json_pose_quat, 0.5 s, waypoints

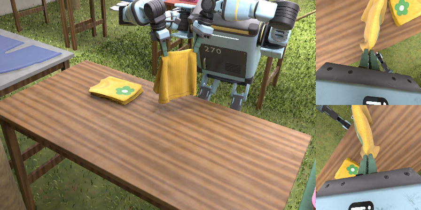R 477 -174 306, -14 19 -97, 70 71 4, 3. L 371 -68 308, 22 -18 -96, -70 -71 -3, 5. Base. Camera 1690 362 881, -76 -35 -54, -44 90 3
{"right": {"position": [0.477, -0.174, 0.306], "rotation": [0.103, -0.374, -0.920, -0.063], "gripper": 0.003}, "left": {"position": [0.371, -0.068, 0.308], "rotation": [0.043, 0.915, -0.377, 0.141], "gripper": 0.005}, "base": [0.000, 0.000, 0.000]}

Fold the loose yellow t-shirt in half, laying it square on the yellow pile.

{"right": {"position": [0.479, -0.180, 0.306], "rotation": [0.114, -0.264, -0.957, -0.039], "gripper": 0.000}, "left": {"position": [0.351, -0.104, 0.309], "rotation": [0.032, 0.954, -0.263, 0.140], "gripper": 0.000}}
